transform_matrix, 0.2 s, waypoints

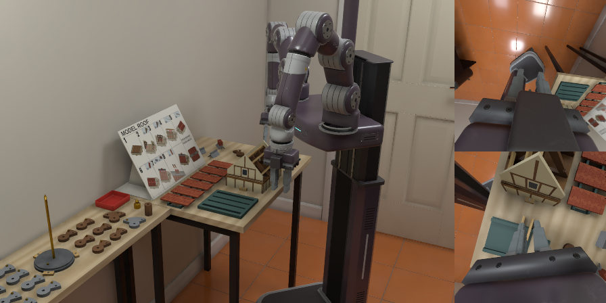R 75 -391 112, 26 38 -89, 94 -32 14, 18. L 331 345 259, -3 -2 -100, 68 -73 -1, 28. Base. Camera 916 1660 948, -28 -88 -37, -95 30 0
right matrix: 0.231 0.938 0.260 0.075 0.867 -0.320 0.381 -0.391 0.441 0.137 -0.887 0.112; gripper: 0.018
left matrix: 0.729 0.684 -0.030 0.331 0.684 -0.729 -0.018 0.345 -0.034 -0.007 -0.999 0.259; gripper: 0.028
base: 0.000 0.000 0.000

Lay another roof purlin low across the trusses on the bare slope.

right matrix: 0.477 0.835 0.273 0.038 0.769 -0.547 0.330 -0.408 0.425 0.053 -0.904 0.083
